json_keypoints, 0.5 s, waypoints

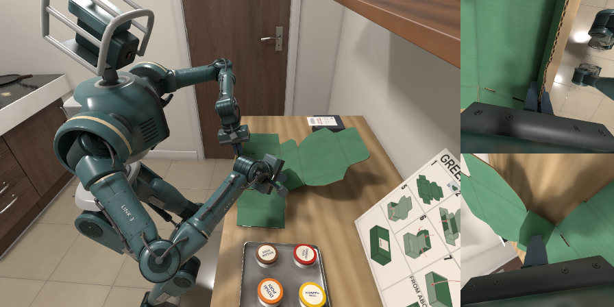R 534 -63 847, 51 59 -63, -41 -48 -78, 0. L 389 101 815, 20 -3 -98, -98 4 -21, 3. Base. Camera 453 -740 1417, -10 82 -57, 100 8 -6
{"right": {"points": [472.5, -133.7, 922.3, 538.0, -58.6, 854.8, 529.9, -68.2, 839.2]}, "left": {"points": [364.0, 104.5, 931.9, 377.4, 101.5, 812.2, 399.6, 100.7, 816.8]}, "base": [0.0, 0.0, 0.000]}

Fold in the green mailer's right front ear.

{"right": {"points": [457.1, -213.4, 945.3, 487.1, -121.1, 873.9, 483.1, -133.6, 858.9]}, "left": {"points": [364.0, 103.8, 931.1, 378.5, 101.2, 811.6, 398.1, 100.4, 815.7]}, "base": [0.2, 0.0, 0.000]}
